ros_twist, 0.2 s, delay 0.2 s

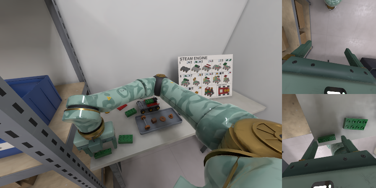R 428 -65 45, -1 0 -100, -40 -92 1, 78. L 225 463 152, 0 -1 -100, -86 50 0, 110. Base. Head -42 36. Camera 205 -59 428, 60 -54 -59, -67 -74 0

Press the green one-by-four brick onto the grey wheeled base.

right_twist: {linear: {x: 0.008, y: 0.012, z: -0.020}, angular: {x: 0.00, y: 0.00, z: 0.00}}
right_gripper: {position: 0.078}
left_twist: {linear: {x: 0.000, y: 0.000, z: 0.000}, angular: {x: 0.00, y: 0.00, z: 0.00}}
left_gripper: {position: 0.110}
cmd_vel: {linear: {x: 0.000, y: 0.000}, angular: {z: 0.00}}
head: {pan: 0.00, tilt: 0.00}
